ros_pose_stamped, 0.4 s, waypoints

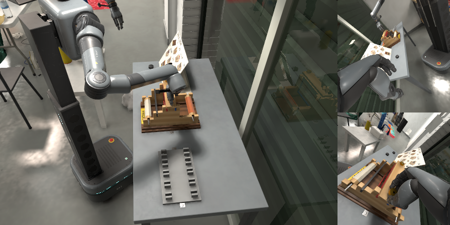R 315 -465 217, 2 0 -100, 54 84 1, 19, tips 17 28 123, 25 63 124, 6 64 124, -14 43 57. L 516 416 247, 8 -9 -99, 16 98 -7, 52, tips 17 -12 124, 27 -81 125, 6 -81 125, -13 -40 66. Base. Camera -321 -1236 1105, 45 56 -70, 78 -63 0
right_pose: {position: {x: 0.3145, y: -0.4653, z: 0.2172}, orientation: {x: 0.284, y: 0.959, z: 0.002, w: 0.009}}
right_gripper: {position: 0.0188}
right_thumb: {thumb_x: 0.0166, thumb_y: 0.0282, thumb_z: 0.1231}
right_index: {index_x: 0.0250, index_y: 0.0630, index_z: 0.1242}
right_middle: {middle_x: 0.0056, middle_y: 0.0639, middle_z: 0.1239}
right_ring: {ring_x: -0.0135, ring_y: 0.0426, ring_z: 0.0565}
left_pose: {position: {x: 0.5165, y: 0.4165, z: 0.2468}, orientation: {x: 0.078, y: 0.995, z: -0.041, w: 0.042}}
left_gripper: {position: 0.0521}
left_thumb: {thumb_x: 0.0168, thumb_y: -0.0125, thumb_z: 0.1237}
left_index: {index_x: 0.0267, index_y: -0.0812, index_z: 0.1247}
left_middle: {middle_x: 0.0056, middle_y: -0.0809, middle_z: 0.1247}
left_ring: {ring_x: -0.0131, ring_y: -0.0402, ring_z: 0.0662}
base: {forward: 0.0000, left: 0.0000, turn_left: 0.000}

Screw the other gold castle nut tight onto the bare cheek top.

right_pose: {position: {x: 0.3167, y: -0.4660, z: 0.2134}, orientation: {x: 0.333, y: 0.943, z: -0.001, w: 0.003}}
right_gripper: {position: 0.0040}
right_thumb: {thumb_x: 0.0186, thumb_y: 0.0402, thumb_z: 0.1201}
right_index: {index_x: 0.0250, index_y: 0.0570, index_z: 0.1222}
right_middle: {middle_x: 0.0056, middle_y: 0.0580, middle_z: 0.1219}
right_ring: {ring_x: -0.0134, ring_y: 0.0423, ring_z: 0.0563}
left_pose: {position: {x: 0.5165, y: 0.4165, z: 0.2467}, orientation: {x: 0.078, y: 0.995, z: -0.041, w: 0.042}}
left_gripper: {position: 0.0519}
left_thumb: {thumb_x: 0.0167, thumb_y: -0.0126, thumb_z: 0.1237}
left_index: {index_x: 0.0267, index_y: -0.0814, index_z: 0.1247}
left_middle: {middle_x: 0.0056, middle_y: -0.0808, middle_z: 0.1247}
left_ring: {ring_x: -0.0134, ring_y: -0.0402, ring_z: 0.0656}
base: {forward: 0.0002, left: 0.0000, turn_left: 0.000}
